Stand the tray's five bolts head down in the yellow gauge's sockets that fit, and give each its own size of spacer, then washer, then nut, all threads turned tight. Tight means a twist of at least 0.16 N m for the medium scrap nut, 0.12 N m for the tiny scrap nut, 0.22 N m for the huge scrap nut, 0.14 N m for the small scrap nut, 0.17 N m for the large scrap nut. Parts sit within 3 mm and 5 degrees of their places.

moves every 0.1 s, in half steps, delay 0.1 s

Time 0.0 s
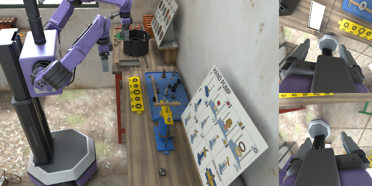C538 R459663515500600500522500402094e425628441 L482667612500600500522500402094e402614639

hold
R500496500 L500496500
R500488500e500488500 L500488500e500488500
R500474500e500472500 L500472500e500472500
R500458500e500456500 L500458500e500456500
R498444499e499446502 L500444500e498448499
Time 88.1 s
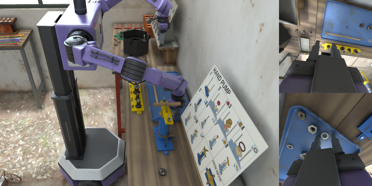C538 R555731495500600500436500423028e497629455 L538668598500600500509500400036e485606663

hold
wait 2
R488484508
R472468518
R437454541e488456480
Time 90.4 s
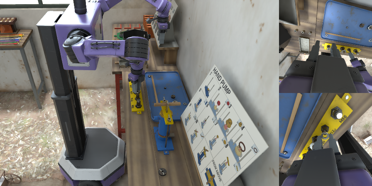C538 R501716532500600500436500424023e500611464 L538668598500600500508500400036e485606663

R497522503
R499522502
R500520500
R501520498
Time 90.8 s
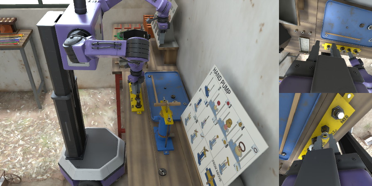C538 R500719532501600500436501424024e501613466 L538668598500600500509500400036e485606663

R500518500
R500516500
hold
hold
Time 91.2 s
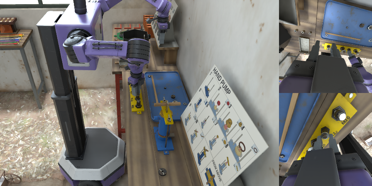C538 R500722532501600500435501424024e502615467 L538668598500600500509500400036e485606663

hold
R500502500500500500515
hold
hold
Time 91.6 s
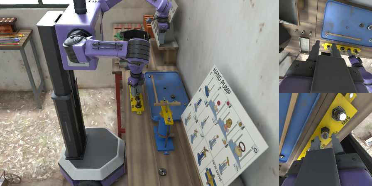C538 R500723532501600500435501424039e502615467 L538668598500600500509500400036e485606663

hold
R500490500e497498495
R501470498e492486491
R517456486500486500500e483476470
R545450459500464500500e473476448
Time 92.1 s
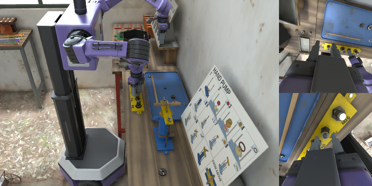C538 R500721532501600500435501424039e501614466 L538668598500600500509500400036e485607663

R575462433499440502505e464490422
R599480411499420502500e459510413
R614500400499410502500e461528422
R620516395499406502500e466538435
